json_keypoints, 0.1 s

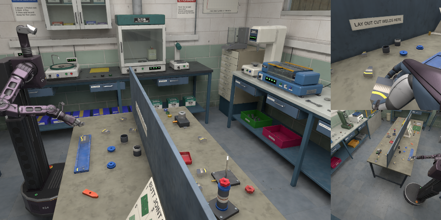R 409 -319 102, 49 50 -71, 71 -70 0, 32, tips 12 8 105, 12 69 105, 5 37 53, -9 35 47, -18 35 43. Base. Camera 801 -1810 812, 13 91 -40, 99 -14 -1
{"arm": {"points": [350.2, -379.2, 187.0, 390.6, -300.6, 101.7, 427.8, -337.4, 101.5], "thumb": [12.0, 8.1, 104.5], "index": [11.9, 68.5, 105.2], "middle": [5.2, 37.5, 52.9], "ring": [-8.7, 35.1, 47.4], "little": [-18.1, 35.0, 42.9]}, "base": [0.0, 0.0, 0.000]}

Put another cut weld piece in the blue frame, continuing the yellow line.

{"arm": {"points": [350.4, -379.3, 187.5, 396.3, -306.2, 102.2, 422.4, -332.0, 102.0], "thumb": [13.9, 27.9, 101.7], "index": [14.0, 48.0, 101.4], "middle": [5.2, 37.5, 52.8], "ring": [-8.4, 34.8, 47.7], "little": [-17.8, 35.0, 42.7]}, "base": [-18.6, -50.4, 0.057]}
